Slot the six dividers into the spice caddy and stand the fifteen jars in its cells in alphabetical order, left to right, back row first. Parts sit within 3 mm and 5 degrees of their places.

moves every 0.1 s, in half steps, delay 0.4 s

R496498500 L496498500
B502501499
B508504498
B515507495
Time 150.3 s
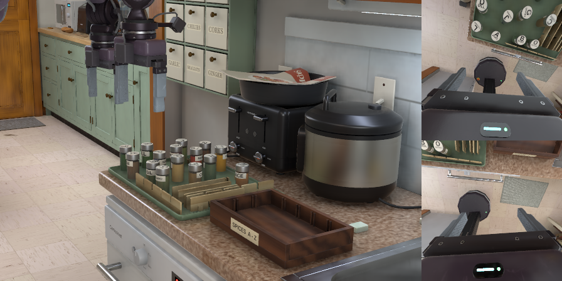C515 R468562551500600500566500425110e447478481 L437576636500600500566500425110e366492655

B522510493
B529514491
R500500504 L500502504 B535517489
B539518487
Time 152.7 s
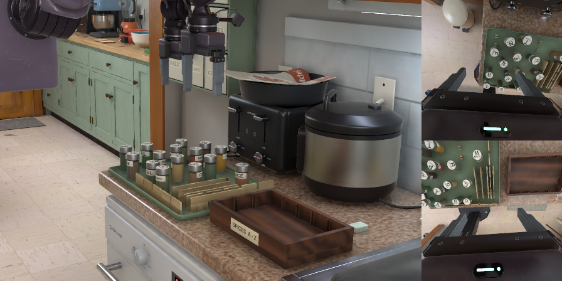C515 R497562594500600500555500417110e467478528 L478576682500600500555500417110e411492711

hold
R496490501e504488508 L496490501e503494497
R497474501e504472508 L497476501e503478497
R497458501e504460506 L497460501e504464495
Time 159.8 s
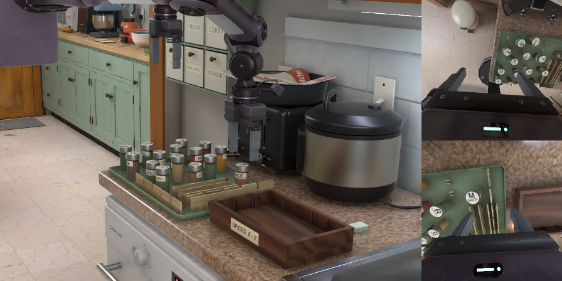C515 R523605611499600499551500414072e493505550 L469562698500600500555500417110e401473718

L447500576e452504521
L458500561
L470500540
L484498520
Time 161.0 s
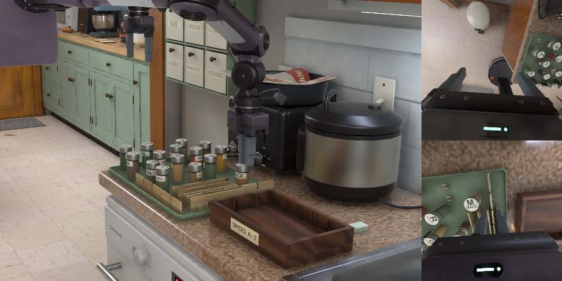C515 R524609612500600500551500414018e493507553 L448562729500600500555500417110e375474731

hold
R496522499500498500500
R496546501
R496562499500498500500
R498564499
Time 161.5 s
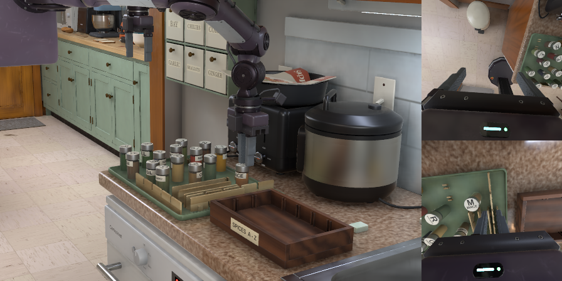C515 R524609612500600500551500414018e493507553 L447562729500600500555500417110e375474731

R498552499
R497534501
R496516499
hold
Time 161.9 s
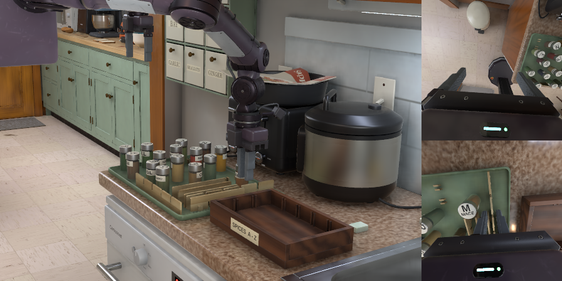C515 R524622612500600500552500415018e494513556 L447562729500600500555500417110e375474731

hold
R498498499500500500482
R498498499
hold
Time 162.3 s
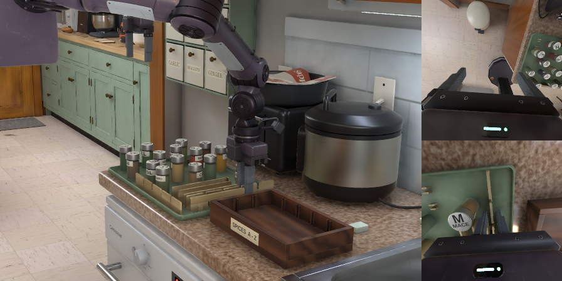C515 R524627612500600500552500415018e494516558 L447562729500600500555500417110e375474731

hold
hold
hold
hold
hold
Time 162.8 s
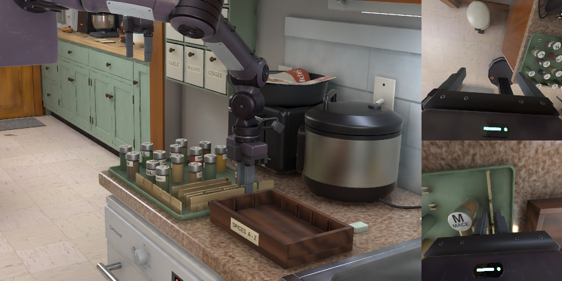C515 R524627612500600500552500415018e494516558 L447562729500600500555500417110e375474731

hold
hold
R499498497
hold
hold
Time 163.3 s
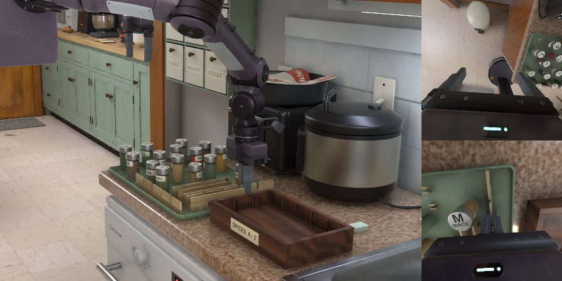C515 R524627612500600500552500415003e494516558 L447562729500600500555500417110e375474731

hold
R498474499e503484503
R499448497
R502424484
R508416467
R519438437
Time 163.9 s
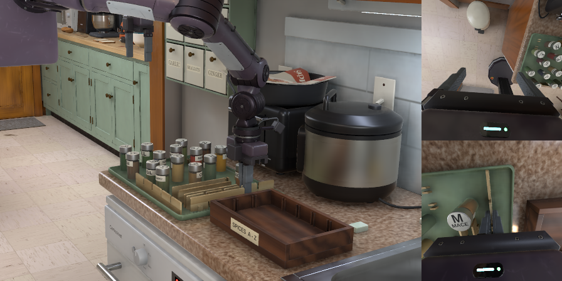C515 R524626612500600500552500415003e494514557 L447562729500600500555500417110e375474731

R525470415500498500500
R523490425500488500500e489486466
R515498452500476500500e497492486
R508498471500468500500e500496494
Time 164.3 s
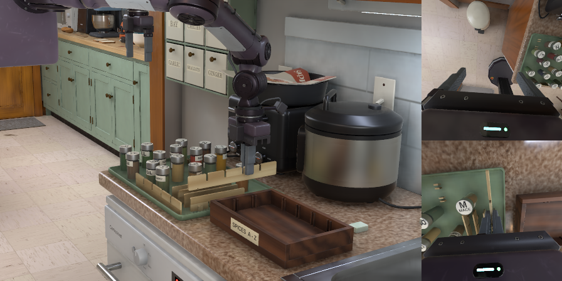C515 R526612608500600500552500415003e493508550 L447562729500600500555500417110e375474731

R503498480498466499500
R502496484498464499500
R503498480500464500500
R503498480500464500500
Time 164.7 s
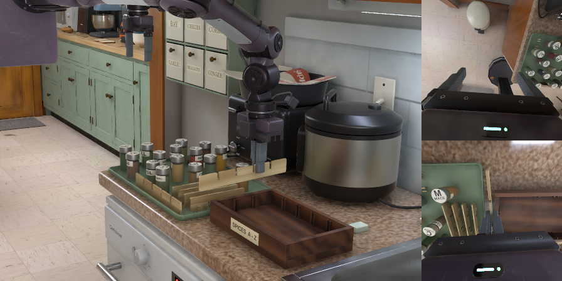C515 R531608593500600501560500420003e489505541 L447562729500600500555500417110e375474731

R503498480500464500500
R505498481500464500500
R505498481500464500500
R502498482501464498500
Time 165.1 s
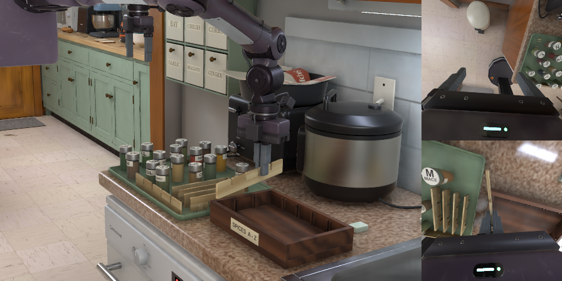C515 R532608589500600500580500440003e489504539 L447562729500600500555500417110e375474731

R502498482501464498500
R502498482500464500500
R502498482500464500500e502490507
R502498484498464499500e504492508
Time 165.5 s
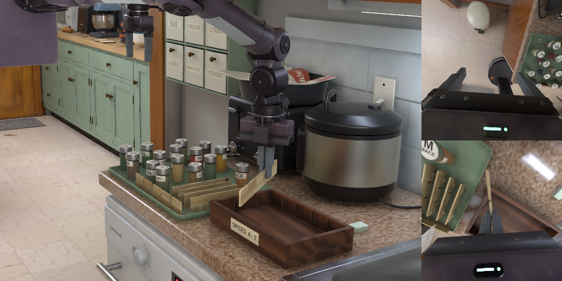C515 R534608585499600500594501465003e488504537 L447562729500600500555500417110e375474731

R504498484498464499500e503500503
R502498484500464500500e499512496
R501498485500464500500e501506498
R501498485500464500500
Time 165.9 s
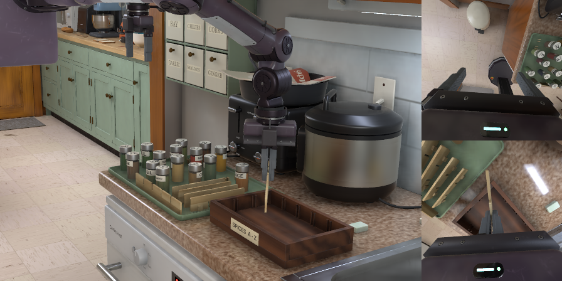C515 R535608580500600501600500492003e487503535 L447562729500600500555500417110e375473731

R502496488501464498500
R502498488501466498500
R501500485500468500500
R505502474498476499500e500510500
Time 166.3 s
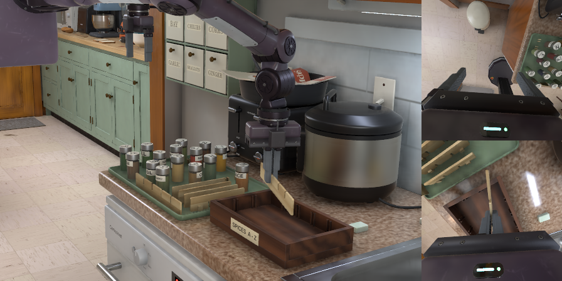C515 R536609577500600500598500521003e486503534 L447562729500600500555500417110e375474731

R508506467498486499500
R503514474500494500500
R500520489
R499512497
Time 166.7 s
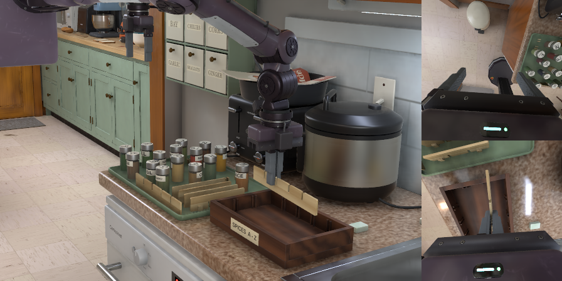C515 R538609573500600500588500548003e485504532 L447562729500600500555500417110e375474731

R497502501
hold
hold
hold
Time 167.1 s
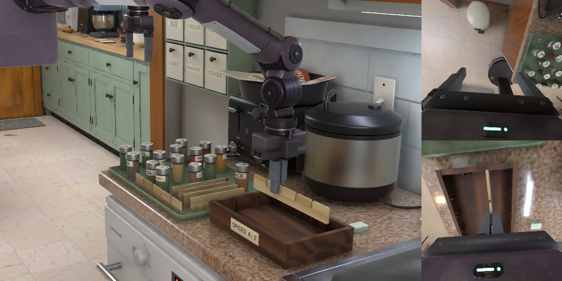C515 R539612569500600500586500552003e485505532 L447562729500600500555500417110e375474731

hold
R496502501
R494504500
R494504500
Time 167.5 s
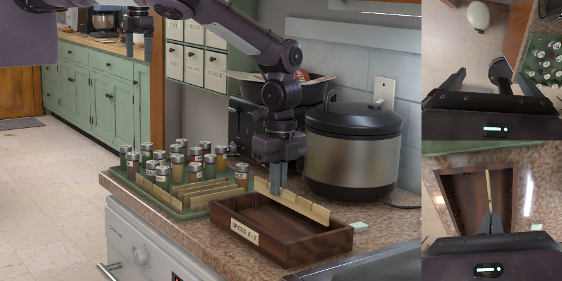C515 R539613569500600500586500552003e485505532 L447562729500600500555500417110e375474731

R496502501
hold
hold
hold
hold
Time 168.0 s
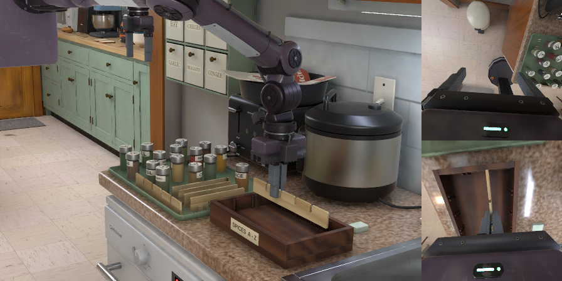C515 R538614569500600500586500552003e485506532 L447562729500600500555500417110e375474731

hold
R497496503
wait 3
R496500499
R494504498
R496504501
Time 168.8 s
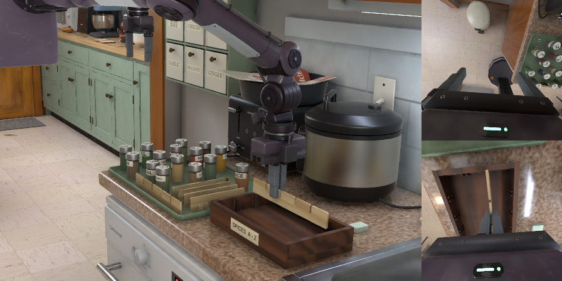C515 R539614569500600500586500552003e485506533 L447562729500600500555500417110e375474731

R497504501
R498502499
R498500495
R497502497
R497502501
